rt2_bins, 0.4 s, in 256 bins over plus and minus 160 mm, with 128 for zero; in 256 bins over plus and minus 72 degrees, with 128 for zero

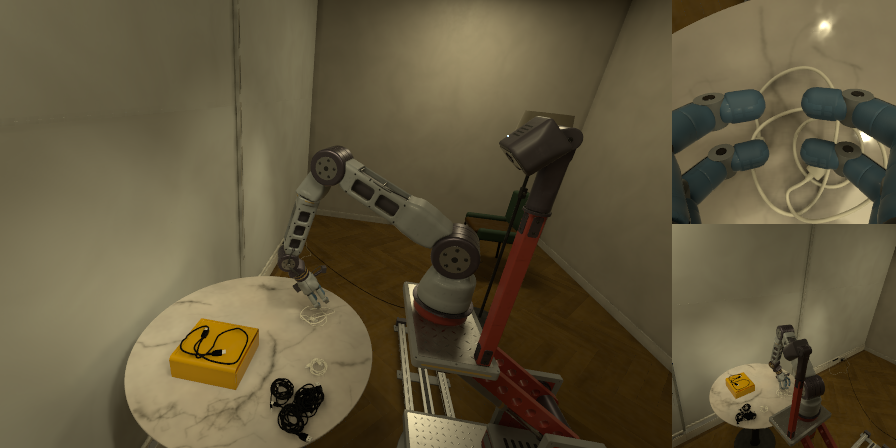R 615 -197 63, -49 -26 -83, -46 89 0, 20, tips 18 -18 131, 18 18 131, -18 18 131, -18 -18 131. Base. Camera 499 826 835, 8 -92 -39, -99 -13 9

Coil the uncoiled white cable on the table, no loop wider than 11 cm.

0 129 129 106 128 128 128 214 128 128 128 128 128 128 128 128 128 128 128 128 128 128 128
